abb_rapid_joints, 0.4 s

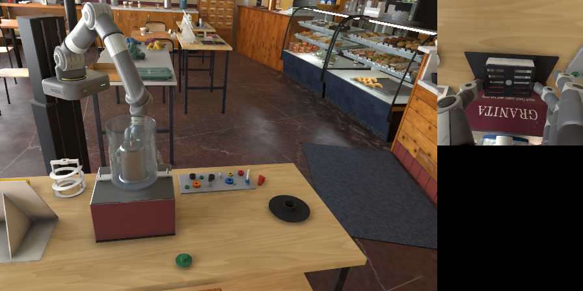R joints 15 49 -4 90 -35 31 -38, 685 -286 100, 19 -34 -92, 82 57 -5, 101, tips 0 -66 176, 30 94 177, 0 58 178, -30 103 173. Torso joints 773. Base. Camera 1396 -1139 787, -35 81 -47, 90 42 6
MoveAbsJ [15.4,48.6,-4.4,90.3,-35.4,31.4,-38.3], vmax, fine, tool0;
g_MoveTo 101.4;
Set_thumb [0.0,-66.2,175.6];
Set_index [30.3,94.1,176.6];
Set_middle [0.0,58.5,178.3];
Set_ring [-30.3,103.2,173.3];
Set_torso [772.9];
Set_base [0.0,0.0,0.0];

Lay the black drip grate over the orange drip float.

MoveAbsJ [16.7,50.3,-3.9,87.9,-35.3,31.1,-39.4], vmax, fine, tool0;
g_MoveTo 86.3;
Set_thumb [0.0,-58.9,176.2];
Set_middle [0.0,47.6,178.2];
Set_ring [-30.3,108.5,170.2];
